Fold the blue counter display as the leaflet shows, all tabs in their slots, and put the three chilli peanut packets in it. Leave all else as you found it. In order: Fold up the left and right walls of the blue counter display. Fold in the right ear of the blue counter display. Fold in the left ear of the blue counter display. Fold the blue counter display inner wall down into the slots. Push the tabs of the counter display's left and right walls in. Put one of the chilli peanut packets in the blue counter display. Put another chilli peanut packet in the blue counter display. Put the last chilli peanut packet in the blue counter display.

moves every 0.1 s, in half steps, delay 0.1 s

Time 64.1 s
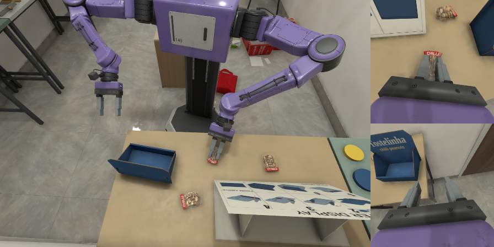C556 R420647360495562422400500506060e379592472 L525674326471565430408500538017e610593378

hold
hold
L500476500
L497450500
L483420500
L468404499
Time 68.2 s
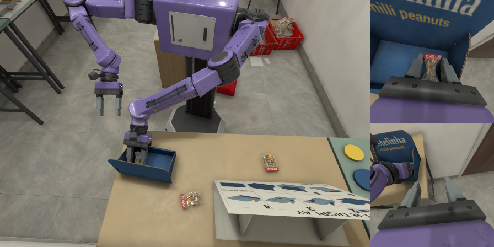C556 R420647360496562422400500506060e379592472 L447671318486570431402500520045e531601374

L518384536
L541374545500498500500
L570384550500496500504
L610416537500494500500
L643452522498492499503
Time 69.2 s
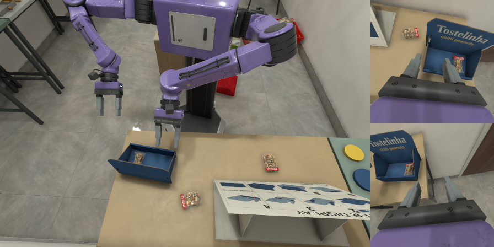C556 R420647360496562421400500506060e379592472 L487648326490569428401500514058e569576368

L680508497498490499503
L680508497498490499500
L680508497498490499503
L680510497498490499500
L678512498497490500500
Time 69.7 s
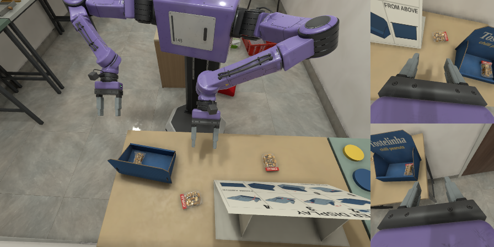C556 R420647360496562421400500506060e379592472 L520649324494568427400500509064e599576376

L678516498497490500500
L678522498497490500505
L677528497498490499500
L674532498498490499503
L663534499498490499500
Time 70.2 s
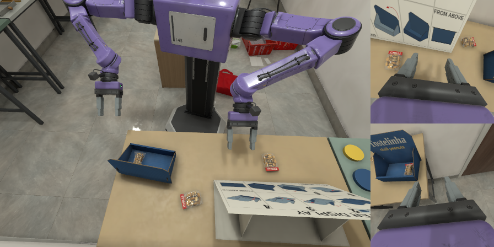C556 R420647360496562421400500506060e379592472 L553652323498566425400500503072e628591397

L650532500499490502500
L630528500
L608524499498494499500
L578518499498494499500
L553512499
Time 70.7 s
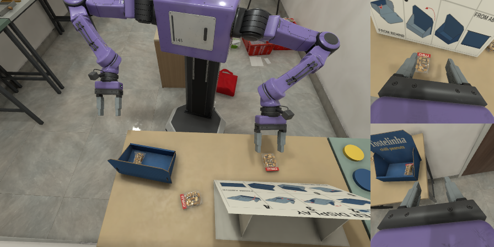C556 R420647360496562421400500506060e379592472 L577657323501566425400500499072e637617422

hold
hold
hold
hold
L502500501
hold
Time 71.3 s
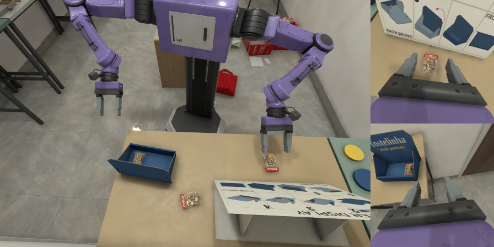C556 R420647360496562422400500506060e379592472 L580658323502566425400500497072e637619425

hold
L500526493500498500500
L499552484500494500497
L500576477
L500582473
L501574476500498500500
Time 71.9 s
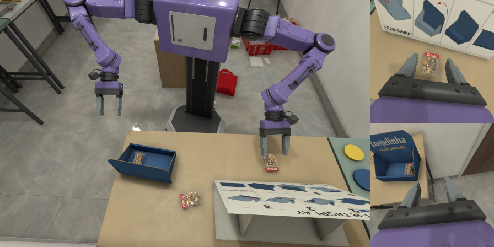C556 R420647360495562422400500506060e379592472 L580665321504566425400500495069e637616420

L502556481
L502534491
L501518496
hold
L500502500500500500460
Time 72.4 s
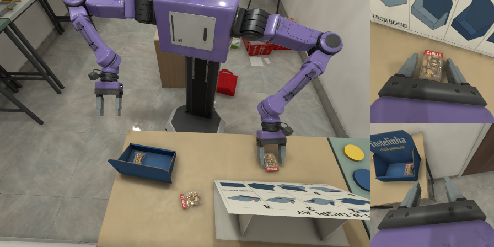C556 R420647360495562422400500506060e379592472 L581674318504566425400500494069e636612414

L500500500500500500460
L500500500500500500466
hold
L500496500
L500476500
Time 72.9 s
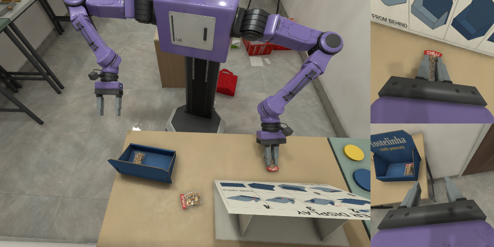C556 R420647360496562421400500506060e379592472 L581674318504565425400500494018e636612414

L497450500
L484422501
L469406502
L459410502
L456426499
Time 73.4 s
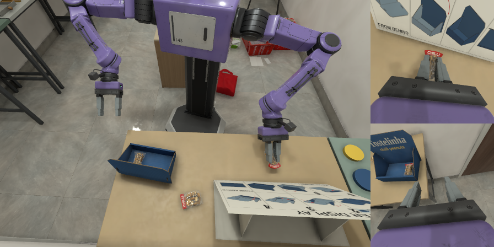C556 R420647360495562421400500506060e379592472 L578663318504565425400500494018e636612415

L467452500
hold
hold
L497496500
hold
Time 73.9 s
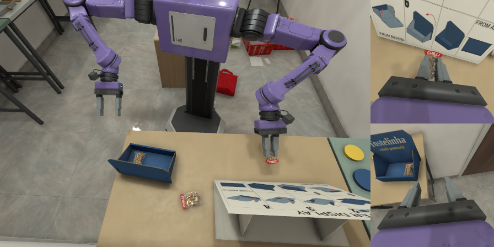C556 R420647360495562422400500506060e379592472 L573656318505566425400500494018e636608411

hold
L469494502500502500500
L436490502500504500500
L392482504501508498500
L361480506503508500500e410348373
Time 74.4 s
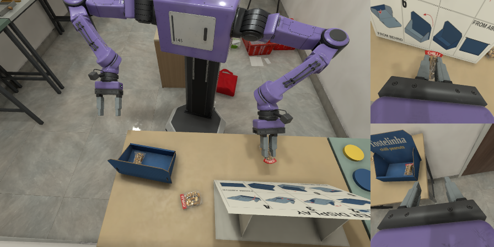C556 R420647360495562421400500506060e379592472 L569655318504565424400500495018e633598404

L338476509503510500500
L326478512504512501500
L320480513504514501500
L319484512504514501500
L319488512504514501500
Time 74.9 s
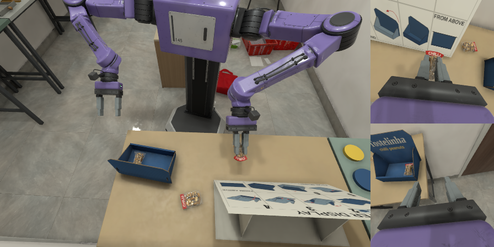C556 R420647360495562422400500506060e379592472 L539650319499567425400501501018e609577382

L320490510504514501500
L320492510504514501500
L322492512504512501500
L322492512504512501500
L323492510503512502500
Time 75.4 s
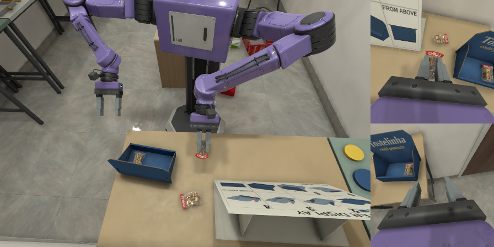C556 R420647360495562422400500506060e379592472 L506649321494569428400501509018e580573371

L321492509502514501500
L322494507502514501500
L327506501502514501500
L342526492502512501500
L379564472
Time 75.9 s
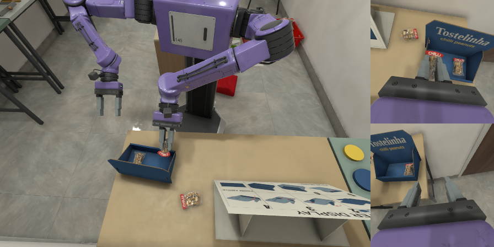C556 R420647360495562422400500506060e379592472 L473649323489570430401501517018e553578369

L423598455502506501500
L460614453
L485610459
L499590472
L502566481497500500527
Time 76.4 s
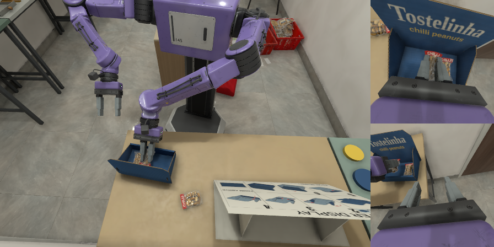C556 R420647360495562422400500506060e379592472 L459667317486571431402500520018e541593370

L504540488
hold
hold
hold
hold
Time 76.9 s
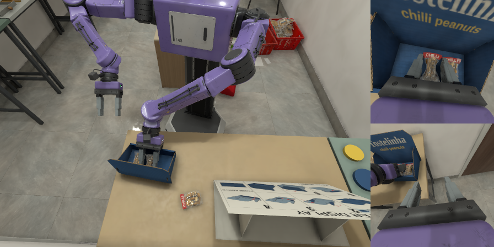C556 R420647360495562421400500506060e379592472 L459673316486570430402500520045e541597370

L501502498
hold
hold
hold
L502474504
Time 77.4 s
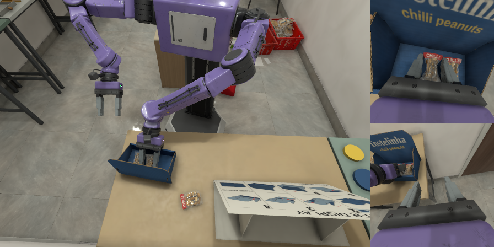C556 R420647360496562422400500506060e379592472 L460673315486570430402500520045e541597370

L502444511
L505402526
L513376540501504498505
L541372543506516495500
L574384538516532489508
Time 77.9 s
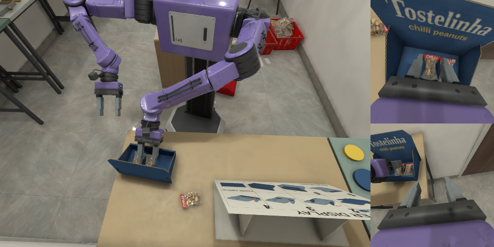C556 R420647360496562421400500506060e379592472 L460660319485570430402500521050e546586369

L614418515523552482500
L645452493532570477507
L662482471536580475500
L660498452536584475505
L636514422534578478500
